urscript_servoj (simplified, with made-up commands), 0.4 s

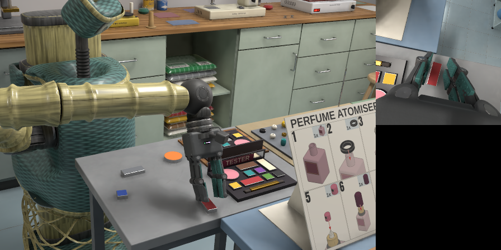R joints 123 22 83 111 91 87 96, 670 75 50, 48 -6 -88, -14 -99 -1, 36. Torso joints 267. Camera 1392 -482 641, -76 50 -42, 54 84 5
servoj([2.1412, 0.3919, 1.4417, 1.9382, 1.5954, 1.5121, 1.6685])
rq_move(174)
set_torso([0.267])

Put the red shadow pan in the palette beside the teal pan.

servoj([2.1409, 0.3878, 1.4353, 1.9433, 1.5879, 1.5126, 1.6792])
